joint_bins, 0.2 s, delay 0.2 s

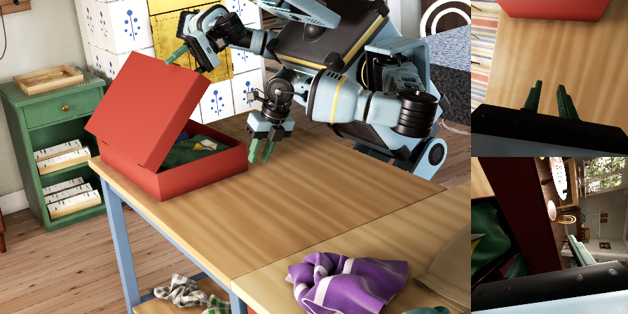R joints 146 28 -85 117 48 -93 -4, 581 -80 307, 91 -1 -41, 41 0 91, 66. L joints 124 60 -75 112 96 -79 -41, 532 242 128, 24 -33 -91, -97 0 -26, 29. Torso joints 283. Base. Camera 1334 1637 791, -43 -82 -38, -86 50 -11

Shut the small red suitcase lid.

125 129 128 136 130 124 134 163 128 128 128 128 128 128 128 67 128 128 128 128
